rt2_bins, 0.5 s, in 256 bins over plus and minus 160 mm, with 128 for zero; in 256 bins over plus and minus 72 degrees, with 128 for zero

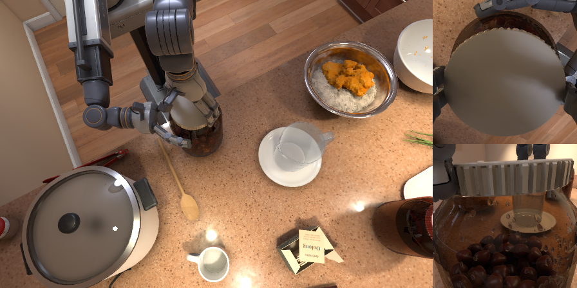R 608 -126 155, 48 88 -4, 88 -48 1, 126, tips 0 -78 144, 12 77 145, -12 78 144. L 619 -107 217, 0 1 -100, -89 -46 -1, 106, tips 0 62 146, 12 -61 146, -12 -61 146. Camera 907 -176 749, -30 13 -94, 49 87 -3

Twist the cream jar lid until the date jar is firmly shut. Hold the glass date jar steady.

0 128 128 128 128 128 128 6 128 128 128 128 128 128 128 128 128 128 128 128 128 129 37 71 128 128 128 128 128 128 128 128 128
